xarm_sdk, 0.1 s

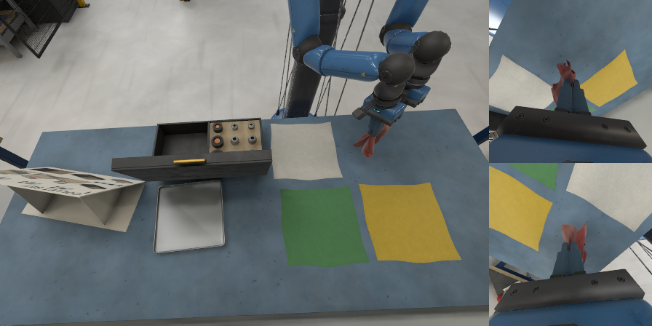R 499 26 185, 14 19 -97, -82 -52 -22, 4. L 450 105 180, 26 -1 -97, 82 53 21, 5. Base. Camera 886 -403 788, -46 0 -89, 8 100 -4
right.set_servo_cartesian([499.0, 25.6, 184.7, -167.3, 5.1, -56.5])
right.set_gripper_position(36)
left.set_servo_cartesian([450.5, 105.0, 179.6, 167.8, 8.4, 121.3])
left.set_gripper_position(41)
base.move(0.0, 0.0, 0.0)

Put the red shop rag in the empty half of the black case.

right.set_servo_cartesian([494.7, -0.1, 197.5, -163.7, 4.7, -62.1])
right.set_gripper_position(0)
left.set_servo_cartesian([454.1, 86.6, 193.0, 163.9, 8.7, 115.0])
left.set_gripper_position(22)
base.move(0.0, 0.2, 0.0)
